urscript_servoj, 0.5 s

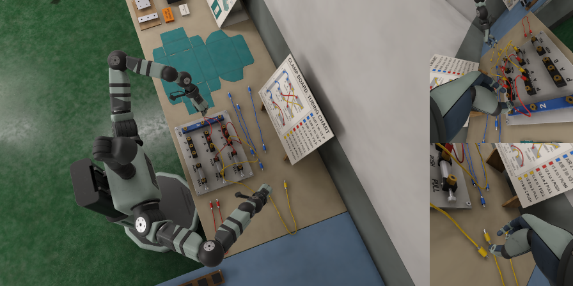R joints 126 44 39 99 27 -6 -65, 567 -220 887, 2 -1 -100, 85 53 1, 13, tips 12 21 105, 13 58 106, 5 37 62, -9 34 55. L joints 160 59 28 119 37 -33 -86, 421 227 987, -1 0 -100, -45 89 0, 13, tips 12 -22 104, 13 -57 106, 6 -37 62, -8 -34 55. Torso joints 657. Base. Camera 317 -449 2408, 8 33 -94, 94 -33 -4
servoj([2.2000, 0.7690, 0.6889, 1.7308, 0.4751, -0.1081, -1.1347]) # right
rq_move(213) # right
set_thumb([0.012, 0.021, 0.105]) # right
set_index([0.013, 0.058, 0.106]) # right
set_middle([0.005, 0.037, 0.062]) # right
set_ring([-0.009, 0.034, 0.055]) # right
servoj([2.7975, 1.0313, 0.4960, 2.0857, 0.6450, -0.5687, -1.4971]) # left
rq_move(215) # left
set_thumb([0.012, -0.022, 0.104]) # left
set_index([0.013, -0.057, 0.106]) # left
set_middle([0.006, -0.037, 0.062]) # left
set_ring([-0.008, -0.034, 0.055]) # left
set_torso([0.657])
set_base([0.000, 0.000, 0.0000])

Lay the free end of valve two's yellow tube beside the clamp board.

servoj([2.0803, 0.7730, 0.6643, 1.6622, 0.3875, -0.0669, -1.1288]) # right
set_thumb([0.012, 0.022, 0.105]) # right
set_ring([-0.008, 0.034, 0.055]) # right
servoj([2.7989, 1.0321, 0.4958, 2.0876, 0.6459, -0.5681, -1.4967]) # left
set_index([0.013, -0.058, 0.105]) # left
set_middle([0.005, -0.037, 0.062]) # left
set_base([0.000, 0.000, 0.0001])
